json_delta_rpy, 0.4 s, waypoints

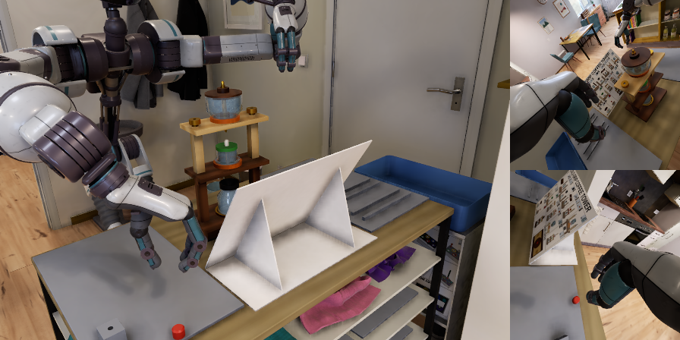R 978 -305 178, -1 1 -100, 59 81 0, 31, tips 22 31 153, 30 83 154, 6 83 155. L 651 282 423, 0 0 -100, -86 50 0, 59, tips 21 -18 153, 34 -98 154, 9 -98 154. Base. Camera 1548 -568 588, -72 58 -38, 64 77 -3

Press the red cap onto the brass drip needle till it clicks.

{"right": {"position": {"x": 5.0, "y": -5.6, "z": -112.9}, "rotation": {"roll": -0.2, "pitch": -0.2, "yaw": -3.3}, "thumb": {"thumb_x": -0.1, "thumb_y": 0.6, "thumb_z": -0.3}, "index": {"index_x": 0.0, "index_y": 1.1, "index_z": 0.3}, "middle": {"middle_x": 0.0, "middle_y": 0.1, "middle_z": -0.7}}, "left": {"position": {"x": -0.2, "y": 0.0, "z": 0.1}, "thumb": {"thumb_x": 0.1, "thumb_y": 0.3, "thumb_z": 0.0}, "index": {"index_x": 0.0, "index_y": -0.2, "index_z": 0.0}, "middle": {"middle_x": 0.0, "middle_y": -0.1, "middle_z": 0.0}}}
